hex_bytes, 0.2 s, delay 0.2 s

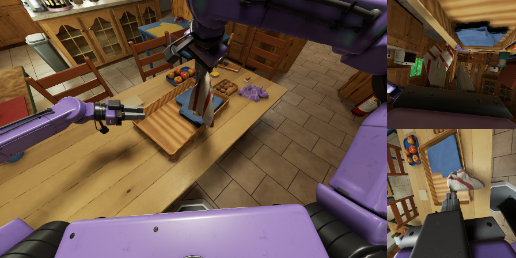R 22 231 377, -3 90 43, 68 34 -65, 3. L -224 406 366, 84 43 33, -37 -1 93, 28. Base. Camera 685, 0 82 57, 100 0 0

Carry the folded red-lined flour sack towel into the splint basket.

8027F77FF800800800FFF8038047FD800800800B427D17FF8A2
